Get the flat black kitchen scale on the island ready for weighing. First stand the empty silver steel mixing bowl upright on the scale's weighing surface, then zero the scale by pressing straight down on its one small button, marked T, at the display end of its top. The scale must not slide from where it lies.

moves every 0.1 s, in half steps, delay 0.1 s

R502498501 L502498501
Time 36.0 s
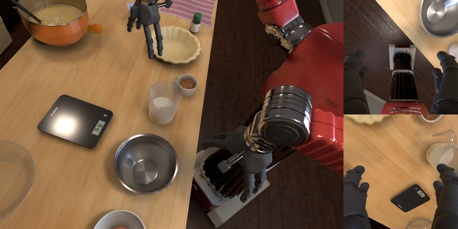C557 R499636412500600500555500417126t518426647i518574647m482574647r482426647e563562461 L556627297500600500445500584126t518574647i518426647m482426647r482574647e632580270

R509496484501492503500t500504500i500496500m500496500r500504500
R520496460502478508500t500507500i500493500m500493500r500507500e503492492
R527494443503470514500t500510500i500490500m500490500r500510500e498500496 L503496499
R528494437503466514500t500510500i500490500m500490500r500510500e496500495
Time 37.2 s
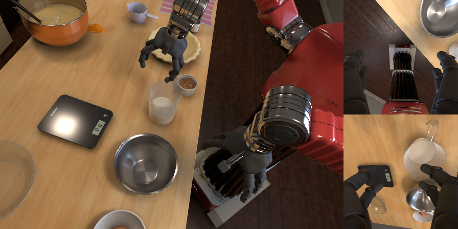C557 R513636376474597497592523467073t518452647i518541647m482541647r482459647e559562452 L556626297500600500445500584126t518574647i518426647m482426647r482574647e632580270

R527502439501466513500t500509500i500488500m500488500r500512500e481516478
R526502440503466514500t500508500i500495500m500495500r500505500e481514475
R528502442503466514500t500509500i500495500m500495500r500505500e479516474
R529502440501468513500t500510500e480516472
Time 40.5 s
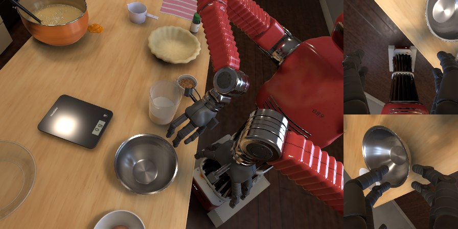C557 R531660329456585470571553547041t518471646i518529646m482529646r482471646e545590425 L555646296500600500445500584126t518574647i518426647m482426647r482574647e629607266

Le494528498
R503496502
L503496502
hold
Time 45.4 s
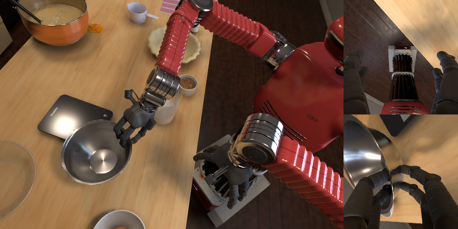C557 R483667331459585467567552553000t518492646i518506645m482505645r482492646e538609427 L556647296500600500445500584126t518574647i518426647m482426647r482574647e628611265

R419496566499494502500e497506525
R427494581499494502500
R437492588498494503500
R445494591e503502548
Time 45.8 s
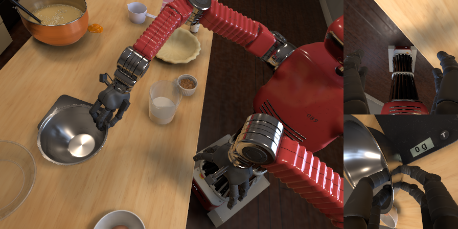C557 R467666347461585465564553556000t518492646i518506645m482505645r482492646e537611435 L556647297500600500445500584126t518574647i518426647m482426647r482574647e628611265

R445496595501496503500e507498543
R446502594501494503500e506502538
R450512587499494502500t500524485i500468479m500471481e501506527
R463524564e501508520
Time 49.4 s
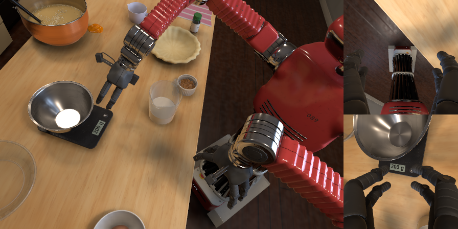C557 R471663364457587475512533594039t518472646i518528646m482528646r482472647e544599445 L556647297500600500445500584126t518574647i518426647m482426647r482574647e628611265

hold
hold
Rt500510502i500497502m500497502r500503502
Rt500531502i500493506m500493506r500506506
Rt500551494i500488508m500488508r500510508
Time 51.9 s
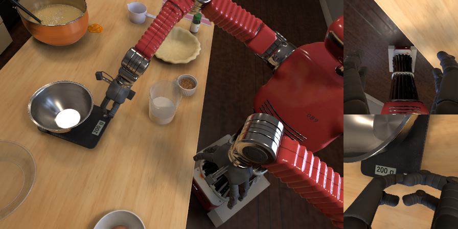C557 R469686364458587475512533594000t500500647i518512609m482511608r482489608e540608442 L556647297500600500445500584126t518574647i518426647m482426647r482574647e628611265

R502520501
R502510501
R501502503
R501478503
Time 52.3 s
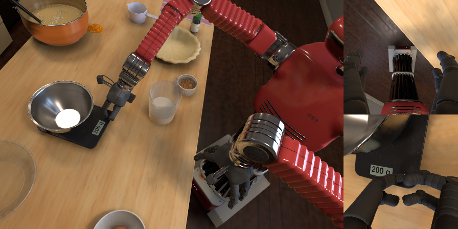C557 R469688364457587475512533594000t500500647i518511609m482511608r482489608e539609442 L556647297500600500445500584126t518574647i518426647m482426647r482574647e628611265

R502448501
R507414500e513476516
R512396503
R512390511
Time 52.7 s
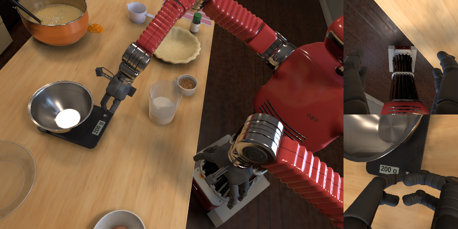C557 R470669365457587475512533594000t500500647i518511609m482511608r482489608e542603445 L556647297500600500445500584126t518574647i518426647m482426647r482574647e628611265

R513398521
R513412531
R513432538
R506462526
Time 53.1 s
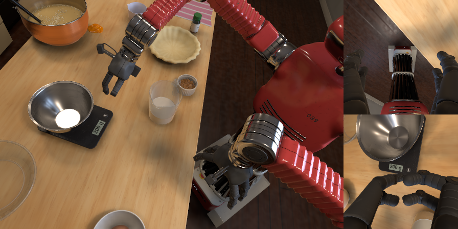C557 R473653371457587475512533593000t500500647i518511609m482511608r482489608e547597451 L556647297500600500445500584126t518574647i518426647m482426647r482574647e628611265

R503486509
hold
hold
Rr500500501
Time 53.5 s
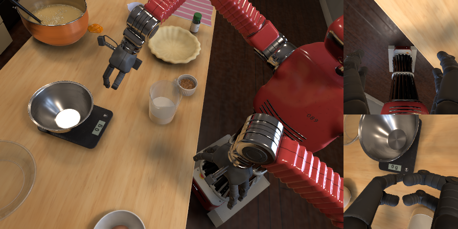C557 R473652372457587475512533594000t500500647i518511609m482511608r482489608e547597452 L556647297500600500445500584126t518574647i518426647m482426647r482574647e628611265

Rt503489504i500504511m500504511r500497512
Rt507467507i500520531m500520531r500480531
Rt512445504i500546537m500546537r500454537
Rt512442497i500556525m500556525r500445525
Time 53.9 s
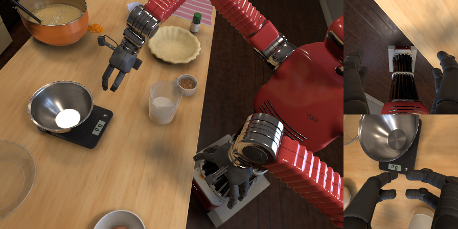C557 R473652372457587475512533594067t509458654i518541644m482541644r482459644e547597452 L556647297500600500445500584126t518574647i518426647m482426647r482574647e628611265

Ri500540509m500540509r500460509
Rt506478494i500522500m500521500r500478500
Rt505491497i500509499m500509499r500491499
Rt503496498i500504499r500496499
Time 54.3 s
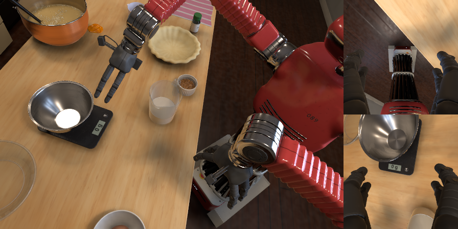C557 R473652372457587475512533594126t518426647i518574647m482573647r482426647e547597452 L556647297500600500445500584126t518574647i518426647m482426647r482574647e628611265

hold
hold
hold
hold
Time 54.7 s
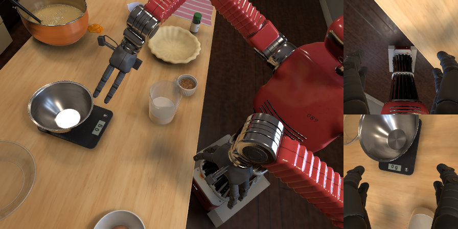C557 R473652372457587475512533594126t518426647i518574647m482574647r482426647e547597452 L556647297500600500445500584126t518574647i518426647m482426647r482574647e628611265

hold
hold
hold
hold
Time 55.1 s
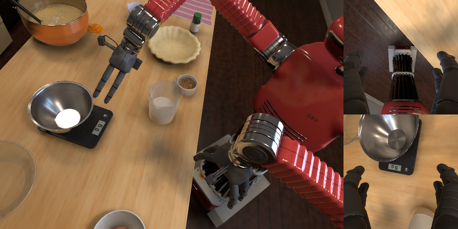C557 R473652372457587475512533594126t518426647i518574647m482574647r482426647e547597452 L556647297500600500445500584126t518574647i518426647m482426647r482574647e628611265

hold
hold
hold
hold
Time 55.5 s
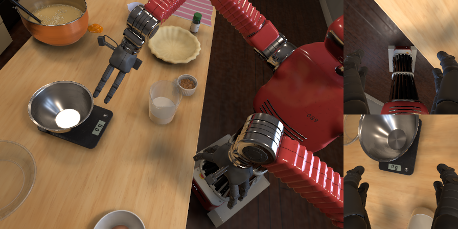C557 R473652372457587475512533594126t518426647i518574647m482574647r482426647e547597452 L556647297500600500445500584126t518574647i518426647m482426647r482574647e628611265

done
